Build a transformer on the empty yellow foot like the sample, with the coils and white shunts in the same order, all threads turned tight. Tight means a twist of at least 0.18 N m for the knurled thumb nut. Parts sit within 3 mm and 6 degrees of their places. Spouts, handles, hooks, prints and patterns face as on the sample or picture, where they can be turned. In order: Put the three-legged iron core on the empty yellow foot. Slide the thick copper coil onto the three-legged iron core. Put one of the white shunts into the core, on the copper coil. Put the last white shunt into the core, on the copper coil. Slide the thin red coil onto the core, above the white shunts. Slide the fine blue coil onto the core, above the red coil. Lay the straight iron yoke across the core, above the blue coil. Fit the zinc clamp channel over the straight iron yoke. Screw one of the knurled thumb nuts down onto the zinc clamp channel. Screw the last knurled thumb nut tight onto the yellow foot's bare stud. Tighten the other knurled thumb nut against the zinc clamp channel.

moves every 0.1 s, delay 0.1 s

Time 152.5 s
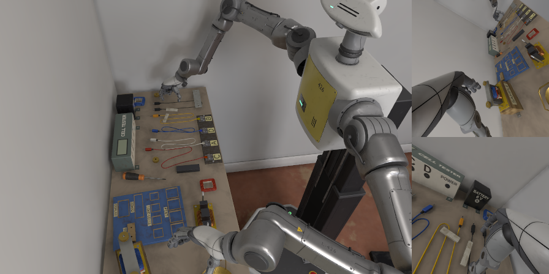C545 R454759575501600500402501520047t511507634i516594635m507547581r489544571e534643588 L492694329456587476561508421104t509510633i525388635m506387635r489387631e610669300

hold
hold
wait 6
R501508500500502500500
R501517501500503500500
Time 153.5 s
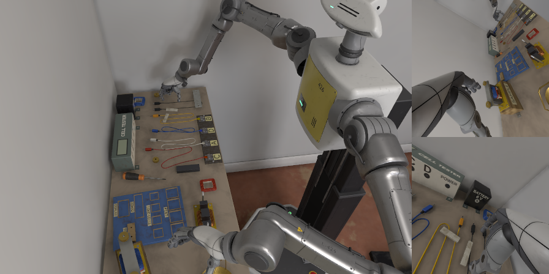C545 R454761575501600500402501521047t512507634i516594635m507547581r489544571e534644588 L492694329456586476561508421104t509510633i525388635m506387635r489387631e610669300

R501528501500505501500
R501533500500506501500
R502530500
R502520500
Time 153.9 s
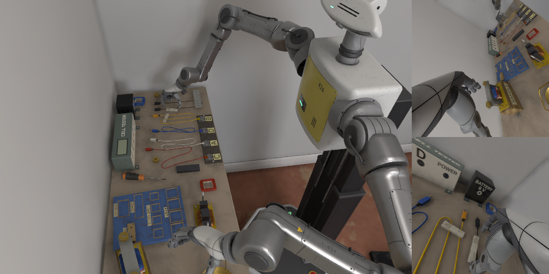C545 R454773575501600500404501527047t512507634i516594635m507547581r489544571e532655586 L491694329456587476561508421104t509510633i525388635m506387635r489387631e610669300

R502510500
hold
hold
Rt500502498i500498498
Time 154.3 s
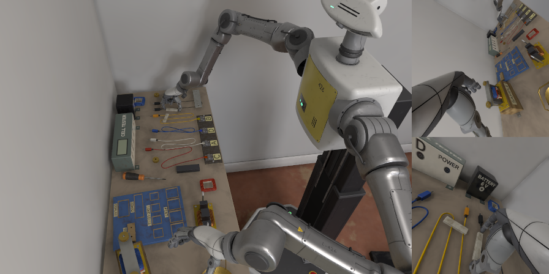C545 R454776575500600500404500527047t512508634i516594635m507547581r489544571e532658586 L492694329456586476561509421104t509510633i525388635m506387635r489387631e610669300

Rt501505495i500495495
Ri500495495
Rt501504495i500496495
Ri500495495
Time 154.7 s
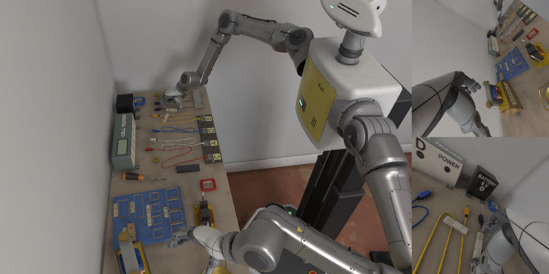C545 R454776575500600500404500527039t513512629i516589629m507547581r489544571e532658586 L491694329456587476561508421104t509510633i525388635m506387635r489387631e610669300

Rt500501500i500498500
Rt500504502i501496502m500500498r500500499
Rt501508499i501494500m500500496r500500497
Rt501507498
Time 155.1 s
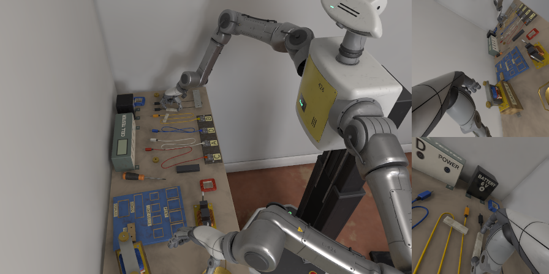C545 R454776575500600500404500527035t513515629i517585629m507547579r489544570e532658586 L492694329456587476561508421104t509510633i525388635m506387635r489387631e610669300

Rt500506498m500500497r500500497
Rt500504499m500500497r500500497
Rt500505499i500494498m500500497r500500497
Rt500507499i500493498m500500497r500500497
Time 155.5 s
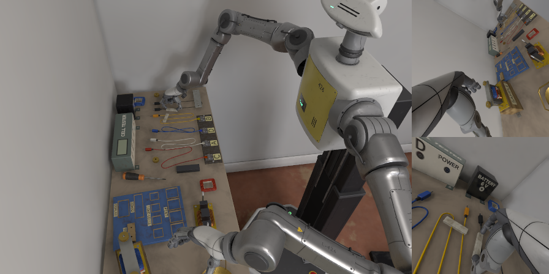C545 R454776575500600500404500527033t514517627i517584628m507547574r489544566e532658586 L492694329456587476561508421104t509510633i525388635m506387635r489387631e610669300

Rt500508499m500500497r500501497
R501496500t500508498i501492498m500500497r500501497
R501490500t500508498m500500497e497491499
R501482501t500508498m500500497r500501498e499484501
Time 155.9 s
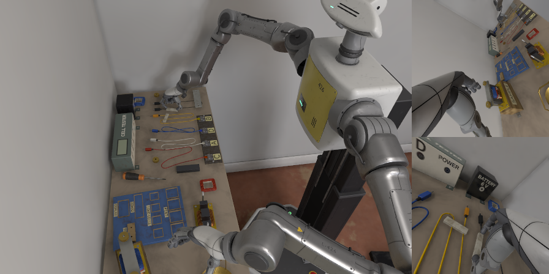C545 R454774575500600500404500527033t514517626i516584627m507547571r489545562e532656586 L491694329456587476561508421104t509510633i525388635m506387635r489387631e610669300

R500473500t500508499m500501498e500477502
R501461500t500508499m500501498r499501499e502467504
R501450500t500508499r499501499e509461507
R502445496t500509498e514464509
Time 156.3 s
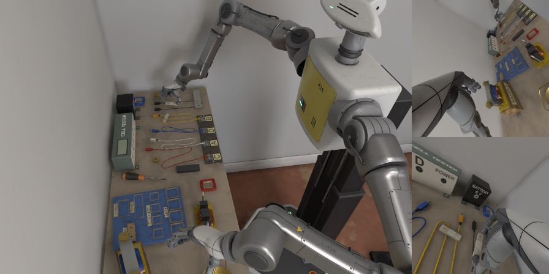C545 R454759575500600500404500527034t514516626i517584627m507548568r489546561e534643588 L491694329456587476561508421104t509510633i525388635m506387635r489387631e610669300

R503446490t500509498e518468510
R507456476500499500500t500509498
R511469462t500509499e506486502
R513482452500498500500t500508499
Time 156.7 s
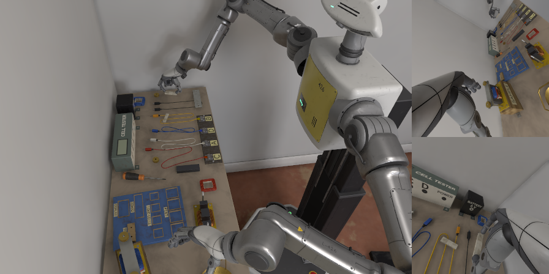C545 R456741566499600500404499526034t514517626i517584627m507548568r488546560e541633592 L492694329456586476561508421104t509510633i525388635m506387635r489387631e610669300

R514491448500498499500t500508499
R515495446500498499500t500508499
R515496446500498500500t500509499e482501489
R515495446500497500500t500509499e478502484
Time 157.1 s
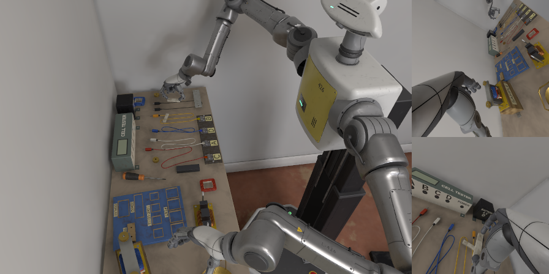C545 R462738544500600501403500523033t514517626i517584627m507548568r488546560e536633589 L491694329456587476561508421104t509510633i525388635m506387635r489387631e610669300

R515495446499497500500t500509499e477502483
R515495447t500508498
R515494446500498500500t500508498
R515495446500497499500t500508498e472506475
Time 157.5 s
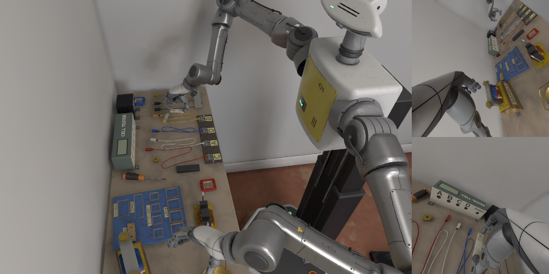C545 R468736521499600500402499520034t514517626i517584627m507548568r488546560e526635581 L492694329456587476561508421104t509510633i525388635m506387635r489387631e610669300

R515495447t500509499e471504472
R515496447500498500500t500509499e470507468
R515497447500498500500t500509499e470508465
R515497447500497500500t500508499e471510461
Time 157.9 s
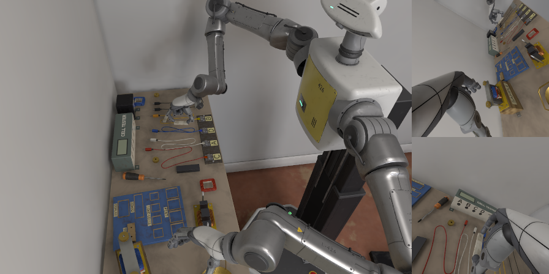C545 R474735498500600500401500517033t514517626i517584627m507548568r488546560e514638568 L491694329456587476561508421104t509510633i525388635m506387635r489387631e610669300

R516498447t500508499e472511458
R516499447500498500500t500508499e473511455
R515500447500497500500t500509499e475509453
R515501447499497500500t500509498e478509452
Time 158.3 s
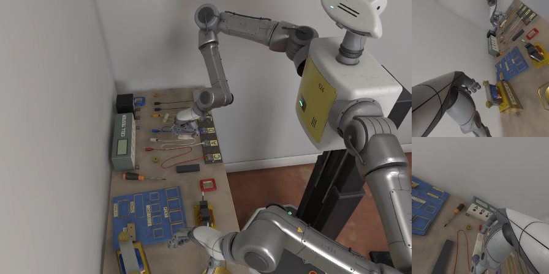C545 R480734475500600501401500514033t514517626i517584627m507548568r488546560e503642550 L492694329456587476561508421104t509510633i525388635m506387635r489387631e610669300

R515502447499498500500t500508498e481513450
R515503447500498500500t500508498e484514447
R515503448500498500500t500508499e487511446
R516503448499498500500t500509499e491512448
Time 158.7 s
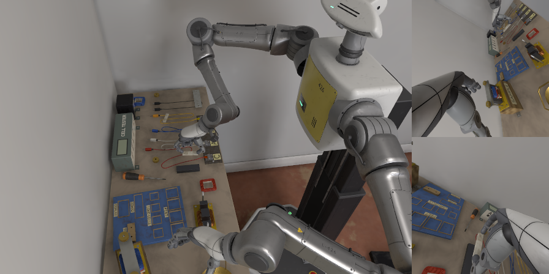C545 R486736452500600501401500511034t514516626i517584627m507548568r488546560e496647528 L492694329456587476561508421104t509510633i525388635m506387635r489387631e610669300

R515503448499497500500t500509499e495513448
R515503448t500509499e498512447
R516504448500498500500t500508499e501513446
R515503448500497500500t500508499e503510449
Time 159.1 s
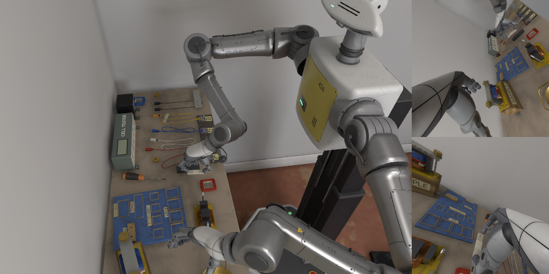C545 R492738430500600501400500508033t514517626i517584627m507548568r488546560e495652506 L492694329456587476561508421104t509510633i525388635m506387635r489387631e611669300

R514502448t500509498e506509450
R515504448499498500500t500509498e510512449
R515505449499498501500t500509499e513512451
R514515454499498500500t500508499e515517456
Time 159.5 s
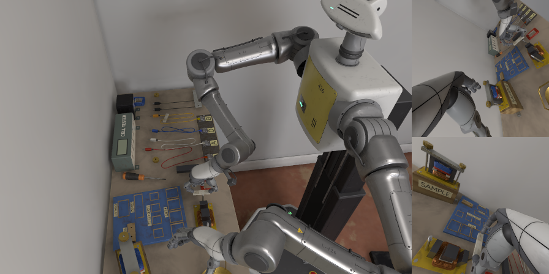C545 R498740407500600501400500505033t514517626i517584627m507548568r488546560e499656485 L491694329456587476561508421104t509510633i525388635m506387635r489387631e610669300

R512524462499498500500t500508499e517524461
R507529478t500508498e513523477
R503527493t500508498
R500518502t500508499
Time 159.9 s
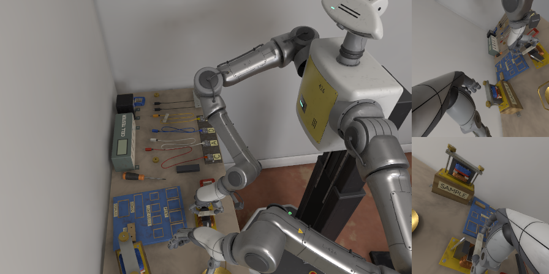C545 R501751396501600501400501503034t514517626i517584627m507548568r488546560e504665474 L492694328456587476561509421104t509510633i525388635m506387635r489387631e610669300

R500508503t500509499
R501503502t500509499
R501502501t500508499
R501501501t499508499
